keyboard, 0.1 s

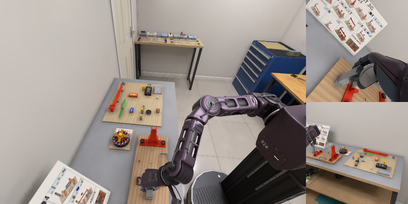R 11 637 194, 1 100 3, -99 1 10, 20, tips 13 22 104, 21 54 106, 6 54 106, -8 36 47, -18 35 43. Base. Camera 1614, 3 66 75, 100 -4 0

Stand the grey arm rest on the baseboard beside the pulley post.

> x2 thumb -1 -10 3 index 1 6 2 middle 0 6 2
